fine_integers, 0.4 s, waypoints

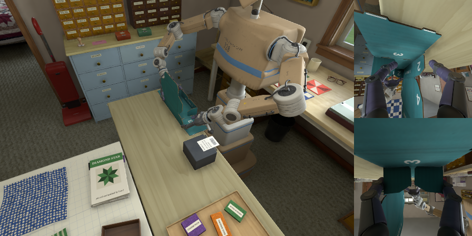R 428 -90 37, -1 87 -49, -100 2 6, 120, tips 0 -68 147, 0 68 148. L 451 156 38, 28 -67 -69, 92 39 -1, 70, tips 0 44 146, 0 -43 147. Base. Camera 823 787 781, -31 -64 -70, -90 43 0
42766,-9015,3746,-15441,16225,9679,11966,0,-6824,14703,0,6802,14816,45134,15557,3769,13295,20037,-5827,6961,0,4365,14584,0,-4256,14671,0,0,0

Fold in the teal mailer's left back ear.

42848,-9108,3696,-15443,16241,9697,10444,0,-5601,14987,0,5084,15217,43721,13004,3436,15230,18322,-7175,7016,0,4382,14584,0,-4297,14672,1,2,0
